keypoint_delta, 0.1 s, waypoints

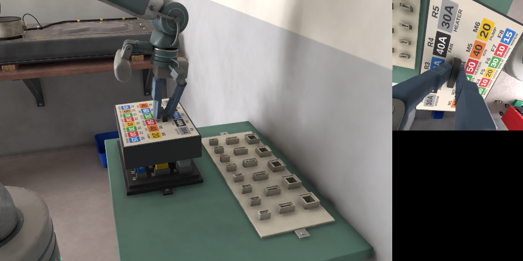R -97 384 843, -13 99 -4, -95 -13 -28, 15. Base. Camera 1336, 0 46 89, 100 0 0

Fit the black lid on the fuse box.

R502544499485498497512502505 B500499500
